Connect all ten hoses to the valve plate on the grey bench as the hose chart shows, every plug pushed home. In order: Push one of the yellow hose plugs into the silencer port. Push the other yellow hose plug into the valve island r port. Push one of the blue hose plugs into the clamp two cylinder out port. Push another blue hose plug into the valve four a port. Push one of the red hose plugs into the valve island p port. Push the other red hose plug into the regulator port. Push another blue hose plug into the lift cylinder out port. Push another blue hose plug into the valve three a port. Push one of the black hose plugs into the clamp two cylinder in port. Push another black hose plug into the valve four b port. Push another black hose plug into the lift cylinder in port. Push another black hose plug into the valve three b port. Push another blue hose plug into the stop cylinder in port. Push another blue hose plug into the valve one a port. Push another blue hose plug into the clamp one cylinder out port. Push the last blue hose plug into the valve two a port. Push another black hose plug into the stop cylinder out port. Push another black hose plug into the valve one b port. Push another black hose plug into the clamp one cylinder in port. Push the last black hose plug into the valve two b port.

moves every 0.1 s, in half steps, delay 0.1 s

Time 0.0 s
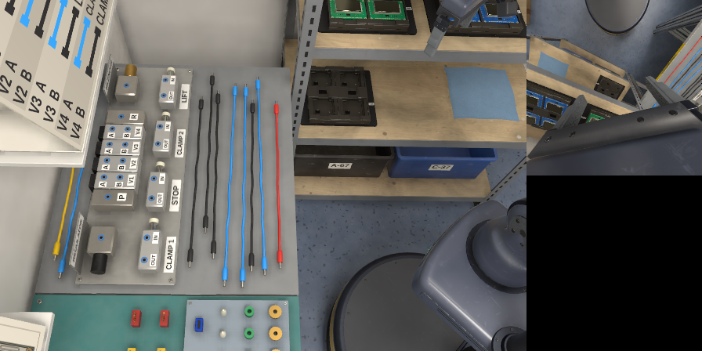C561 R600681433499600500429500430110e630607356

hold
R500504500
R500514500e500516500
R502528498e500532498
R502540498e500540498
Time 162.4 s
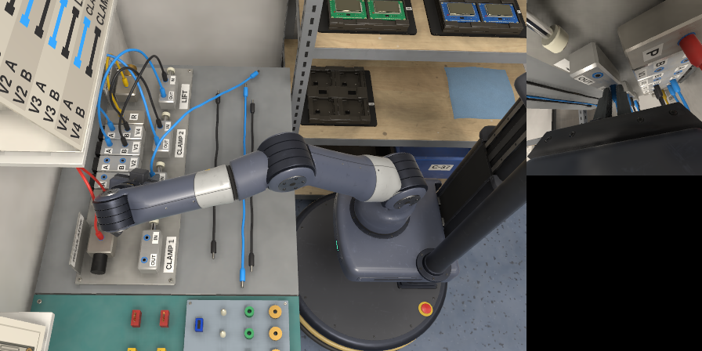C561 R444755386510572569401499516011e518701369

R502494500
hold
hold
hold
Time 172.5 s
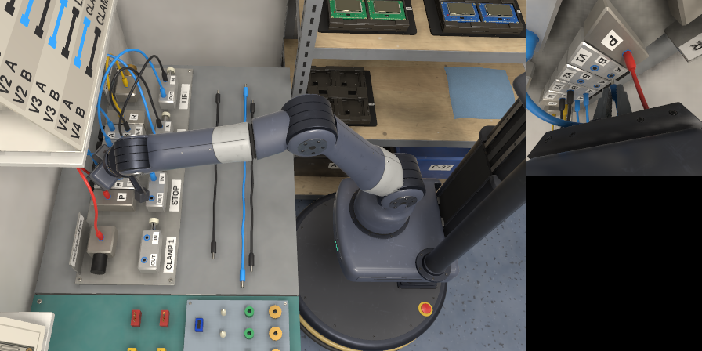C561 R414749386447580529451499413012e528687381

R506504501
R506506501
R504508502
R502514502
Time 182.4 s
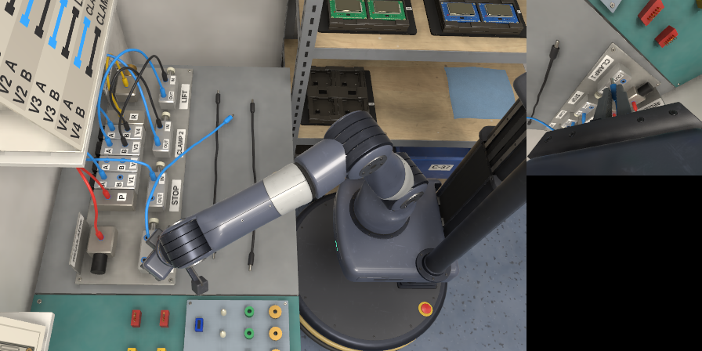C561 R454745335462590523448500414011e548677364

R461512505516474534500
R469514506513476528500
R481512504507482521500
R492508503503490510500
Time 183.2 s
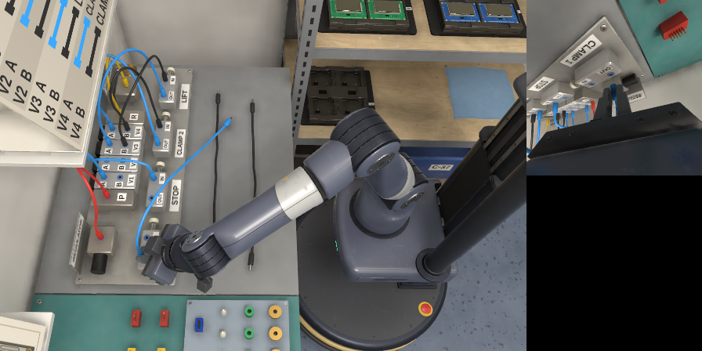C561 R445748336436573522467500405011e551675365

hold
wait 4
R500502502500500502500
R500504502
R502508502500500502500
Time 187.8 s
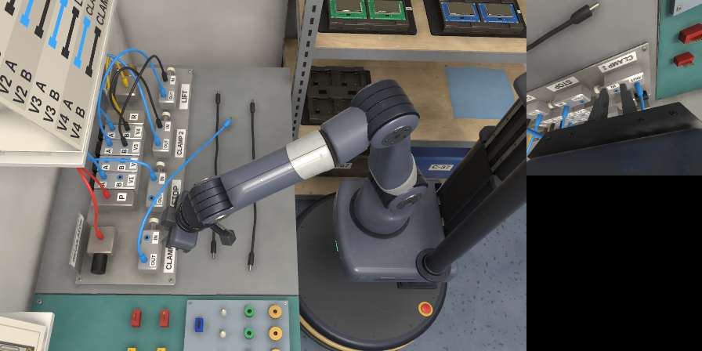C561 R459748350456590502495500400023e559669376

R554500598501464460500
R551502601505464460500
R551504603509462461500
R549508601513462463500
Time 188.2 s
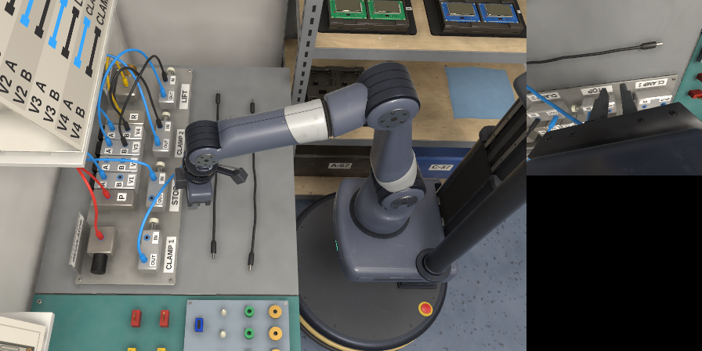C561 R470748371484599496523499403023e560668384

R547512603515462464500
R539512602517462466500
R535512603518460468500
R531514603522460471500
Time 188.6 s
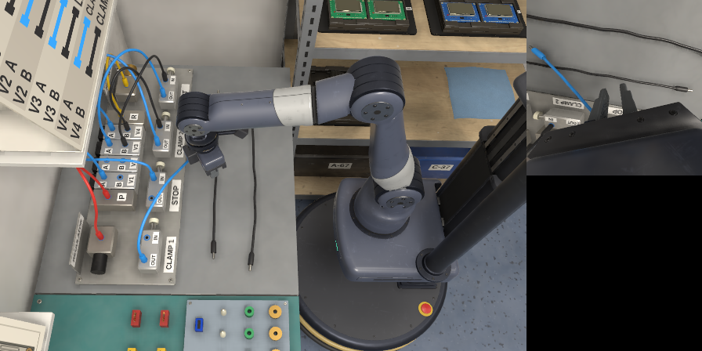C561 R479751393509599505551500414023e556669389

R529516605524460471500
R523518602526460473500
R519518603527458475500
R515518603529458480500
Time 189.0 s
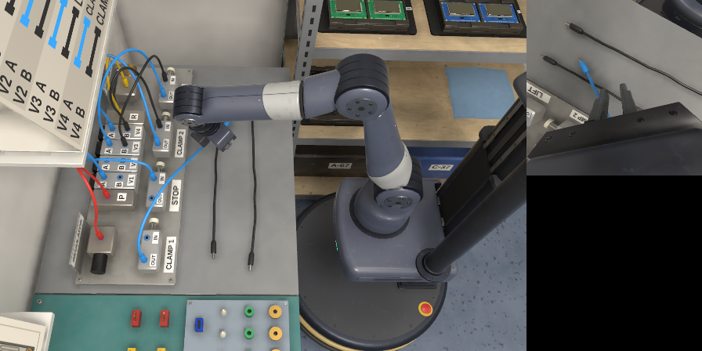C561 R485755415524593527575500434023e551672392

R509518598529458482500
R508516582524466485500
R504512559519474490500
R502506533
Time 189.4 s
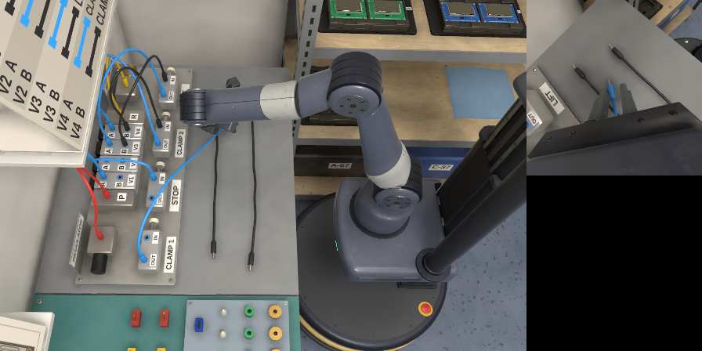C561 R487758434524583550590499457023e548673394

R501502510504496501500
hold
hold
hold
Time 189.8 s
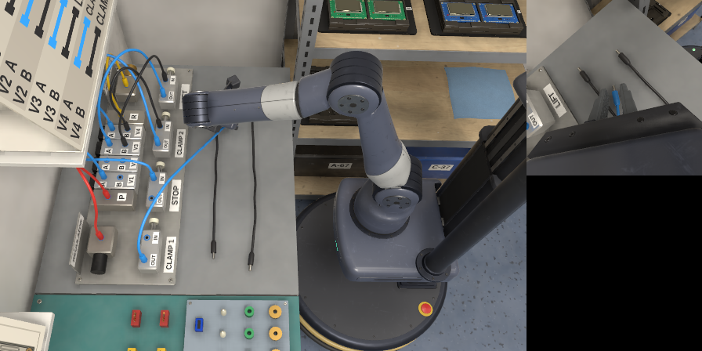C561 R487759436523582553592500460023e548673395

R496508499502500500500
R492518499502498500500
R492524497
R497524496
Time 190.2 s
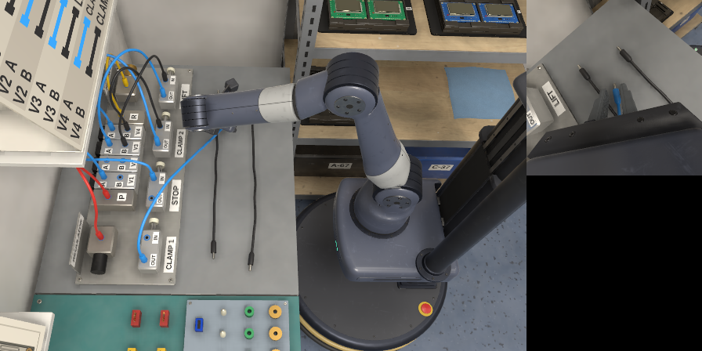C561 R485762436522581554592501461023e547674394

R501516496
R500508498
R500504498
hold
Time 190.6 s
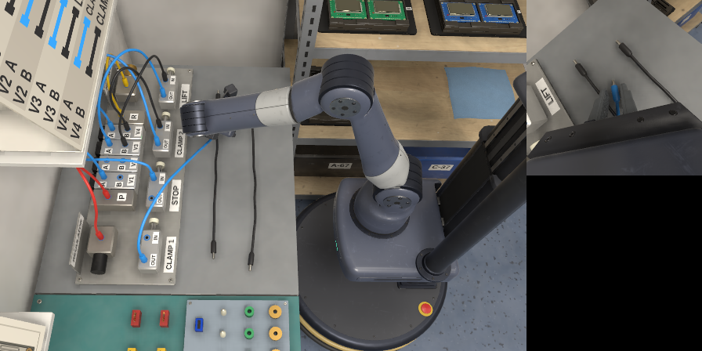C561 R485765435522581554592501461023e545675394

hold
R502498502500500500477
hold
hold
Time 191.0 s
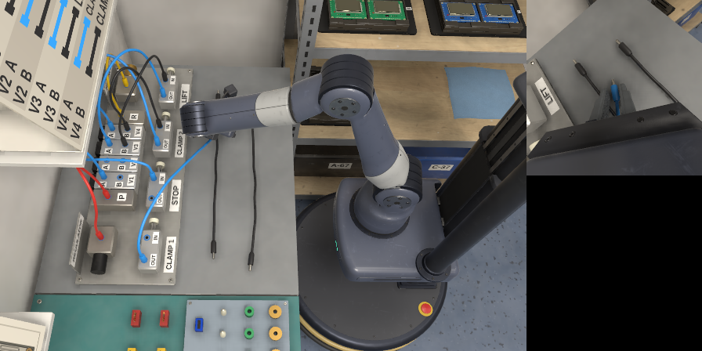C561 R485765435522581554592501461016e545675394

hold
hold
hold
R499486496494508503500
R493470489487518506500
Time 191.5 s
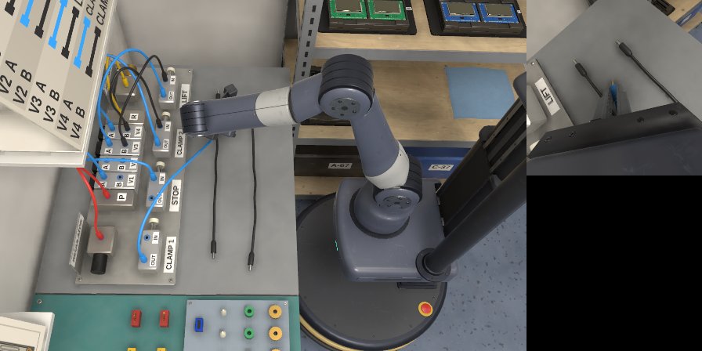C561 R485765435523581554592501460011e545675394

R482460480480526512500
R472456468476532515500
R463460461474534517500
R456464454475534519500
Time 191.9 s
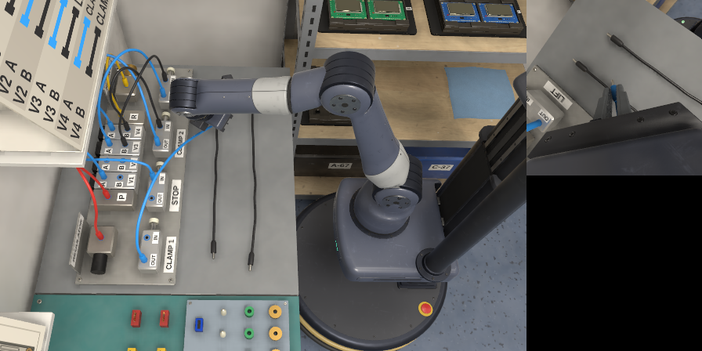C561 R480756429524591535581501442011e545675396

R450470449475532521500
R446472447477532523500
R442474448479534525500
R440478448478532527500
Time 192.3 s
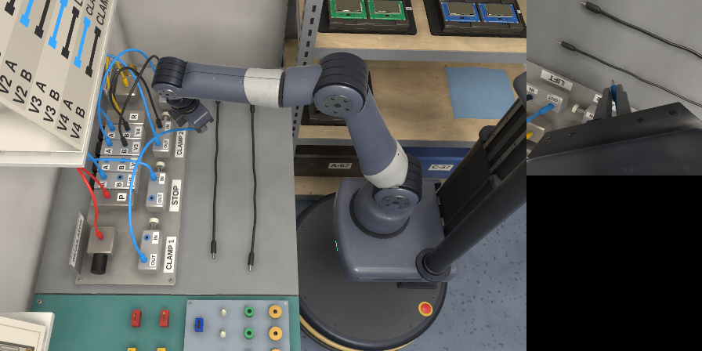C561 R466749417512599511561501421011e542677397

R438480450480530530500
R436480451482532530500
R433482457484532532500
R429486460485530534500
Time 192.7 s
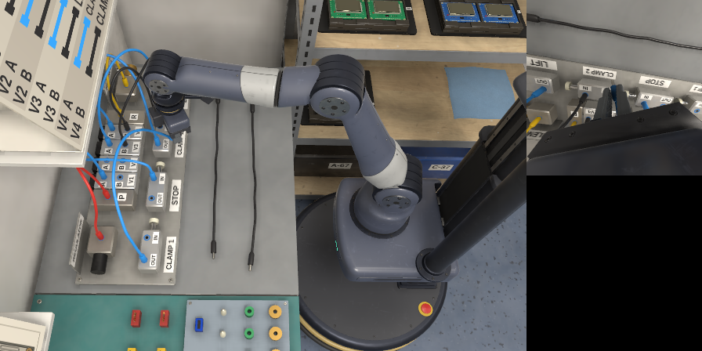C561 R454745407494600498543501410011e541678396

R428488466488530533500
R425490472490532533500
R420494480493532535500
R417500485495530536500
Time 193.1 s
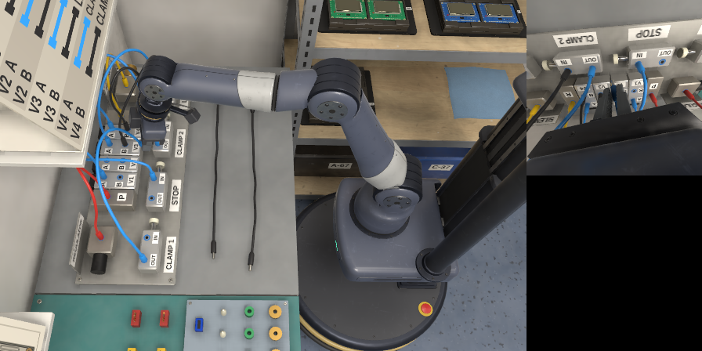C561 R437743400469595494520501402011e540678395

R414512491497526536500
R416520495497522536500
R434526499498512528500
R458524501502504518500
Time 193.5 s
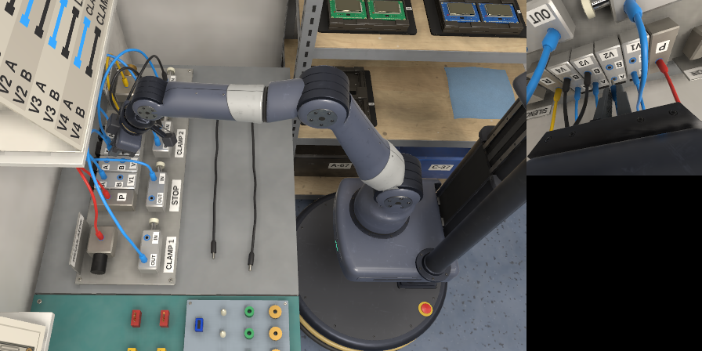C561 R419746398445584499501500400011e535682393

R482514502
hold
hold
hold
hold
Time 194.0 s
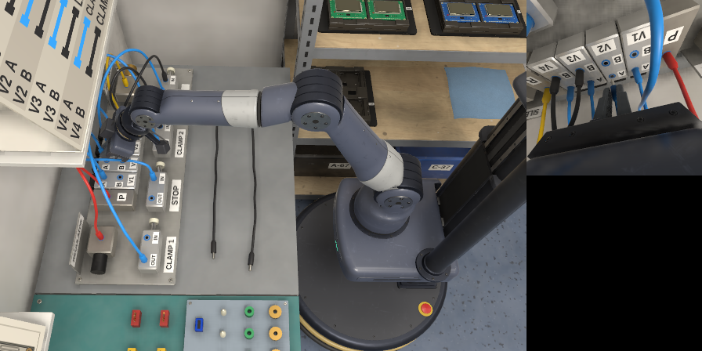C561 R415749398441581501501501400011e532684393

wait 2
R504502501498500504500
R504506501495500505500
R504508501
R502510500
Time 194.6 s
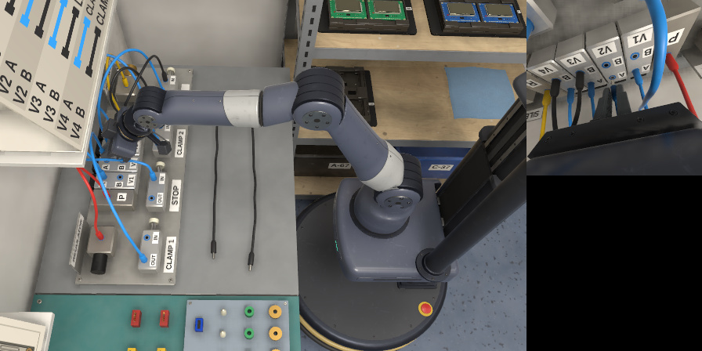C561 R415749398439580499501500400011e533683393

R502516500
R502518500
R502516500
hold
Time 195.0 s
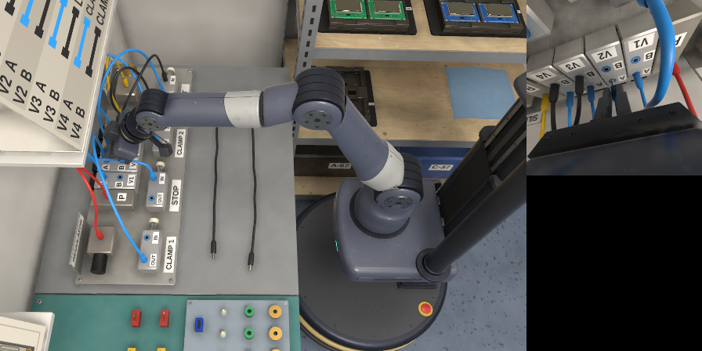C561 R415752398438579499501499400011e533683393

hold
hold
R502506502
R502512502
R502522502
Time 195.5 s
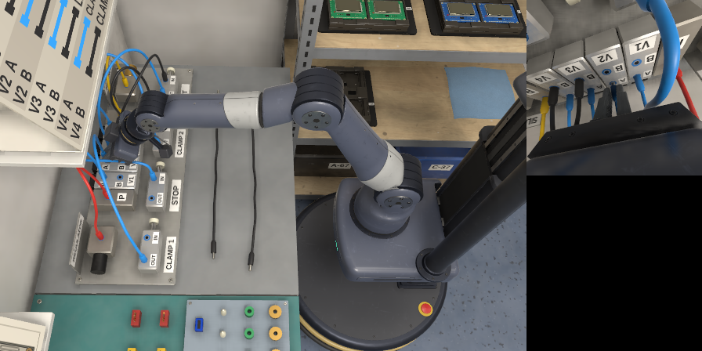C561 R415752398439579499501499400011e532684393

R502530502
R502536502
R502538502
hold
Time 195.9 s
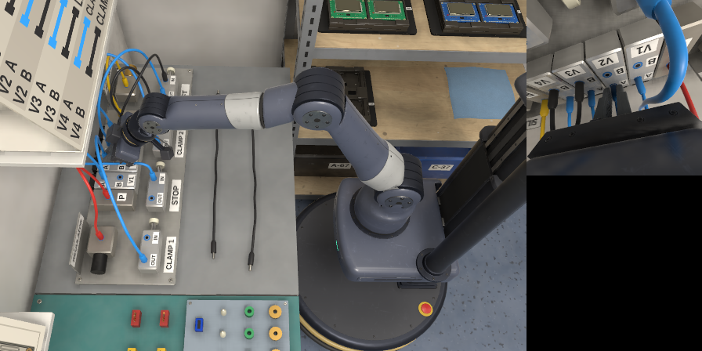C561 R415754398437578499501499400012e532684393

R502522502
R502512500
R502502500499500494500
R502498502
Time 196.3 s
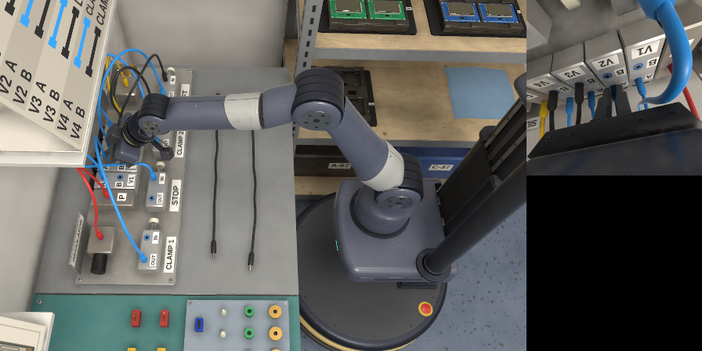C561 R415754398438578499501499400011e532684393

R502494502
hold
hold
hold
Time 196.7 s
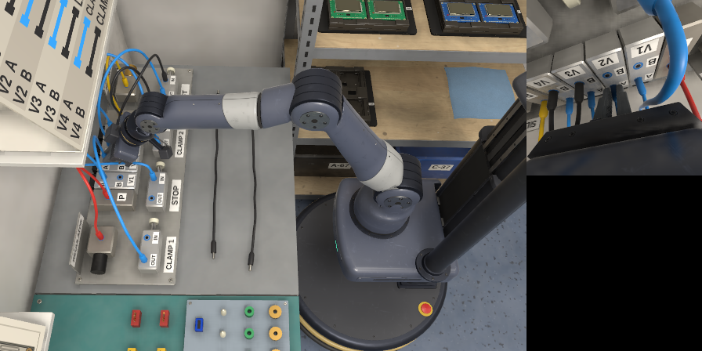C561 R415754398439580498501499400011e532684393

R502496500500500500512
R502498500
hold
hold
hold
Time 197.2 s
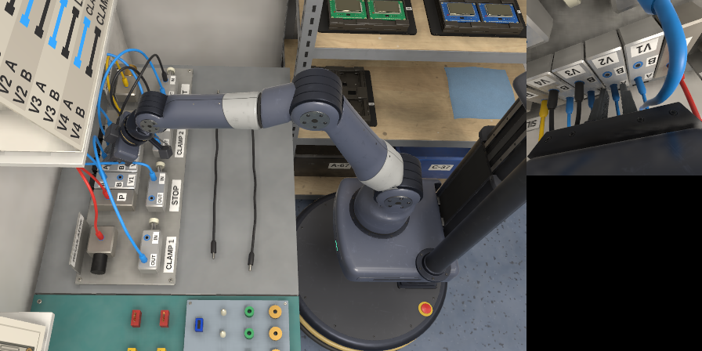C561 R415754398439580499501499400023e532684393

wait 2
R510484499501506494500
R524466501500514486500
R552456503499512478500
R582458507500504472500
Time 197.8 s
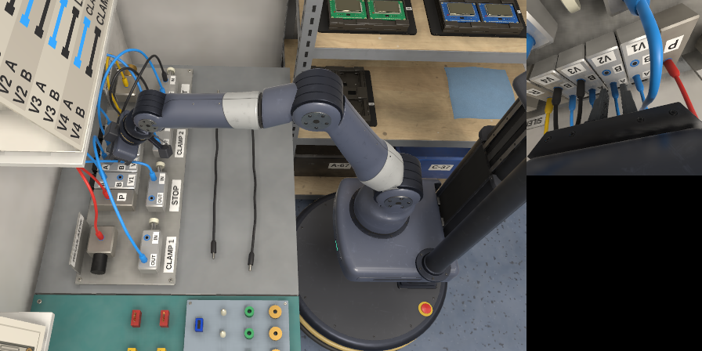C561 R417751398444583501496499400023e533683392

R602466507500498468500
R609484500498498466500
R609502486495508461500
R600512473495520457500
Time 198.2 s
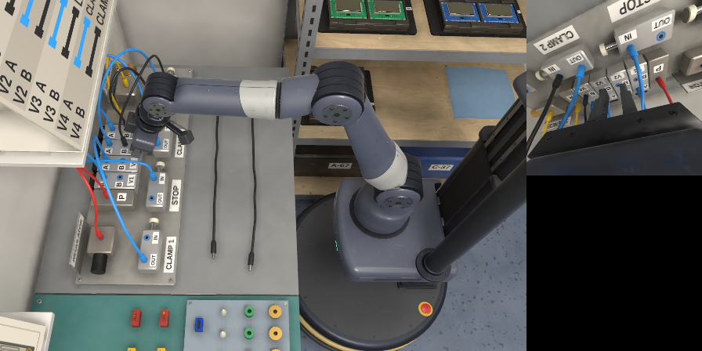C561 R437744399464593501495499400023e542677392

R584520462495530459500
R568524456493536463500
R557524453491538464500
R549522450488540466500
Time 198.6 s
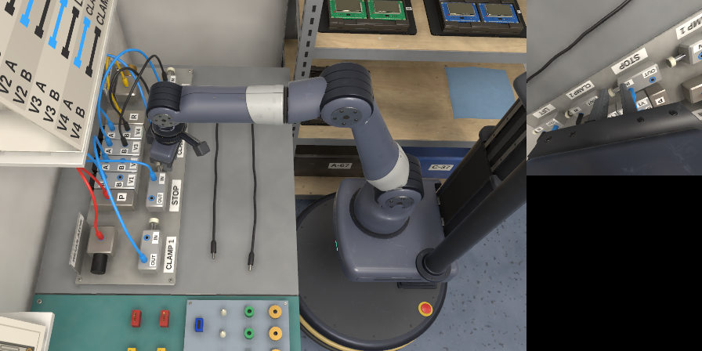C561 R456748391493600501474499403023e544676389

R541520451486542470500
R539520451484542472500
R537516448483542476500
R533514446481542477500
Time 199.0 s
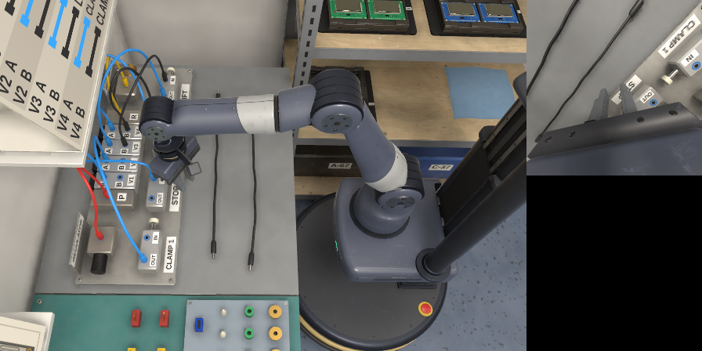C561 R466753378517598487442499419023e539678388

R531512448479542477500
R529512449477542479500
R527510449476544483500
R527508449476544485500
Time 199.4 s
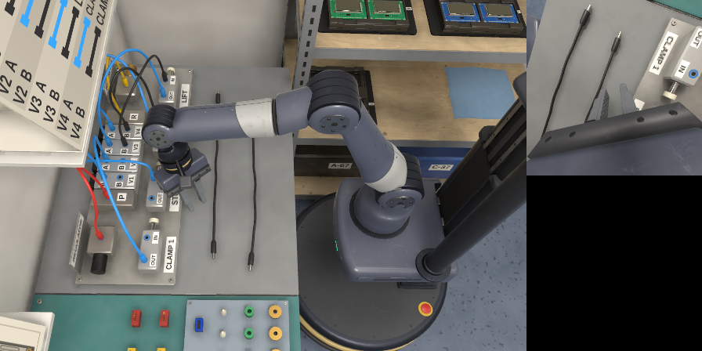C561 R472756368524591468421499439023e539679388

R525508451476542487500
R525506451473542490500
R522508452473544492500
R522508454472542494500
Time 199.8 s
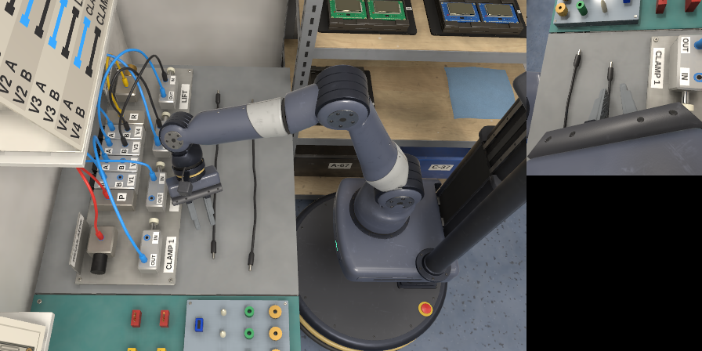C561 R477758356518581444405499468023e543676389

R517506462478534497500
R514502474484526498500
R508500487490512499500
hold
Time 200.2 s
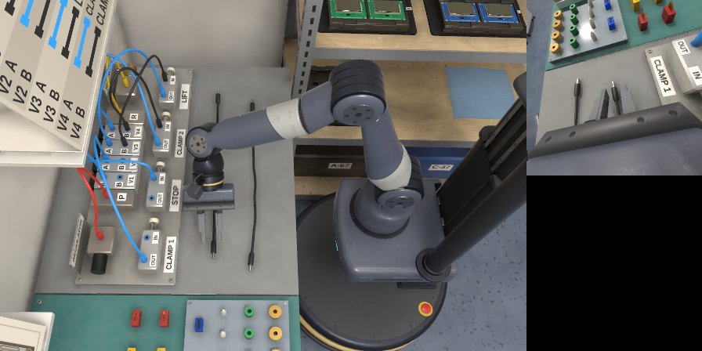C561 R480760348503569428400500495023e549672389

R500500502500500500500
hold
hold
R504510501
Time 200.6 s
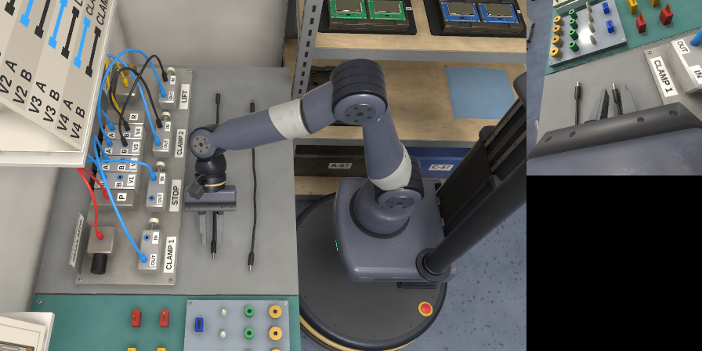C561 R481760348503568427400500496023e549672389

R506520501
R504524501
R502522502
R500516502
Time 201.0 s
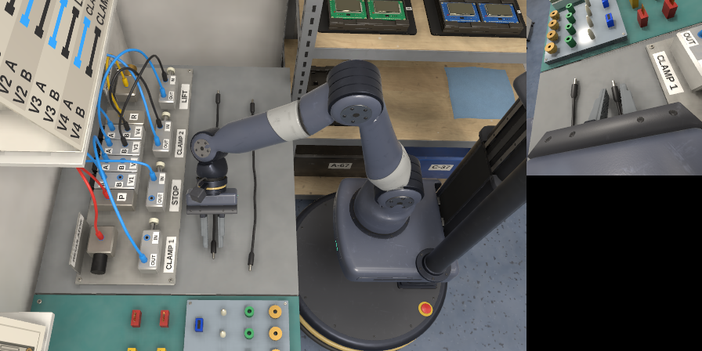C561 R481764348503568427400500496023e548673389

R500510500
hold
hold
R502498502500500502477
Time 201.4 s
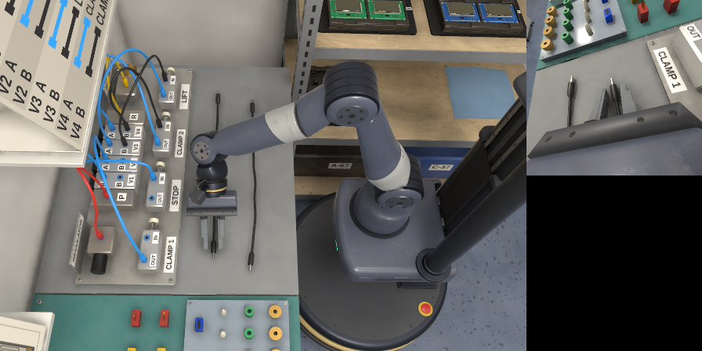C561 R481766348503568427400500496023e546674389

hold
hold
R500500500
hold
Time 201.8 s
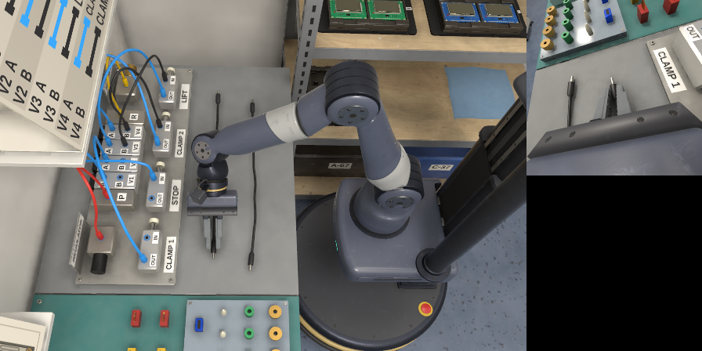C561 R481766348502568427400499496011e547674390

hold
R500490502508494499500
R497480506518486500500
R491472511526478503500
R486468514533474506500
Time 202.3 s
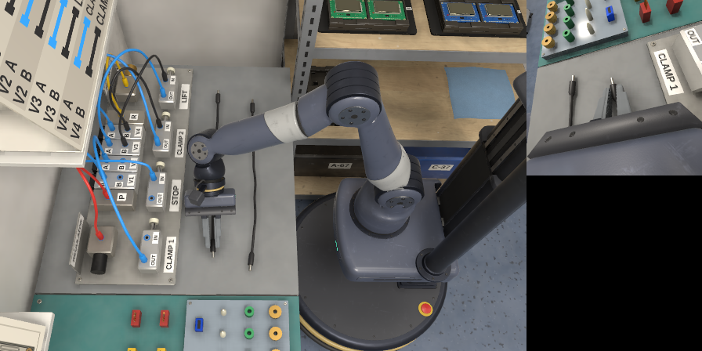C561 R481764348506573432400500491011e547674389

R482468516535472509500
R478468517535472511500
R473472521535472513500
R471474522535472513500
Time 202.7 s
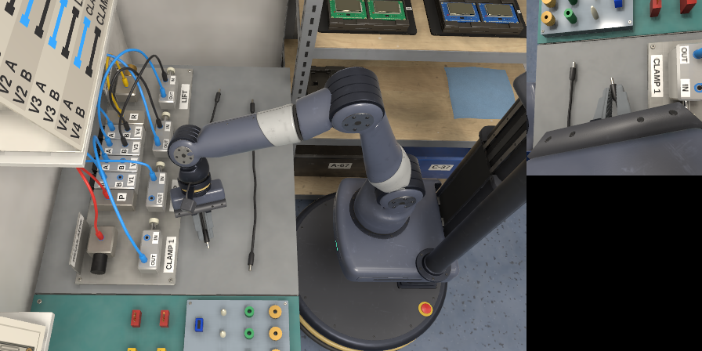C561 R476757351513588455405499470011e547674385

R469476524534472515500
R467478524532472518500
R464478526532472520500
R462478527532474520500
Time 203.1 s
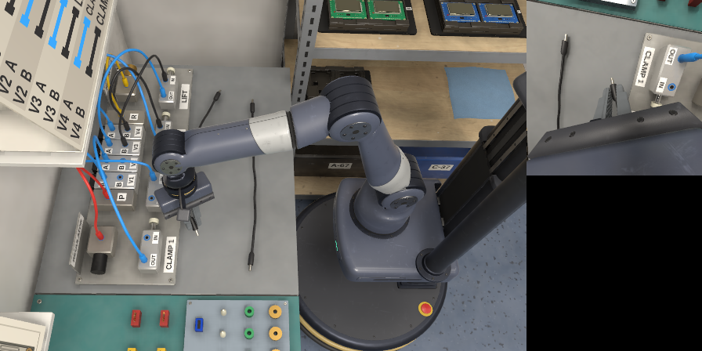C561 R469752356509598482413499450011e545675381

R462478527529474522500
R462480527529472526500
R464482528527472528500
R466484526527474528500
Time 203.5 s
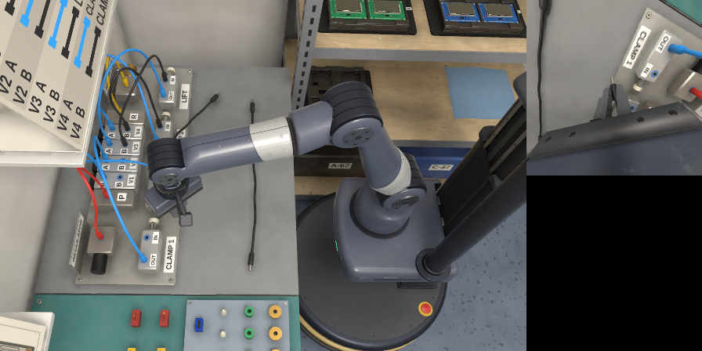C561 R461748362494600505426499433011e546675378

R467488524524474529500
R469492524524474529500
R471494522522474531500
R471498520520472533500
